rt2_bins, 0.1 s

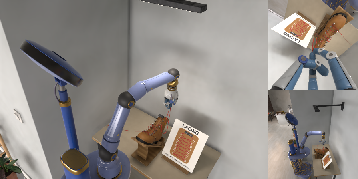R 516 -130 1261, 7 -2 -100, 0 100 -2, 12, tips 0 27 98, 8 4 147, -6 1 145. Base. Camera -517 -618 2174, 65 50 -57, 62 -79 2

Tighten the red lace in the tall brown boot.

0 129 135 121 128 132 128 255 128 128 128 128 128 128 128 128 128 128 128 128
